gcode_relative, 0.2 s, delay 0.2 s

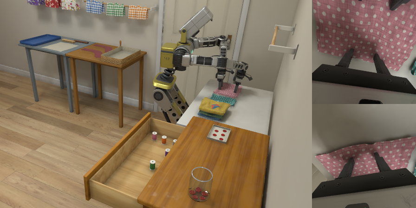R 500 57 775, -9 1 -100, -14 -99 0, 60. L 375 74 775, 9 -1 -100, -14 -99 0, 60. Base. Camera 334 -2033 1644, -21 86 -46, 96 26 5

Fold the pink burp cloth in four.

T1 G91 G1 X-0.2 Y0.6 Z0.4 A0.0 B-0.1 C-0.5 S53.8
T2 G91 G1 X0.0 Y1.1 Z0.2 A0.0 B0.0 C0.0 S53.1
